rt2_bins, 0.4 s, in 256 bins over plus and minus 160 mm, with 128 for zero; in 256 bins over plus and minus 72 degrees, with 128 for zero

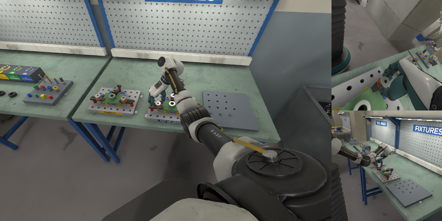R 551 -272 951, 0 1 -100, 9 100 1, 27, tips 15 23 124, 24 65 126, 6 65 126, -10 40 66, -22 39 59. Base. Head -30 50. Camera 61 -42 1535, 55 -32 -77, -50 -87 0

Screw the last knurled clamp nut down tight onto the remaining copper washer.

0 127 127 127 127 128 58 231 130 140 125 126 121 126 127 121 125 128 128 124 129 128 125 128 128 128 128 128
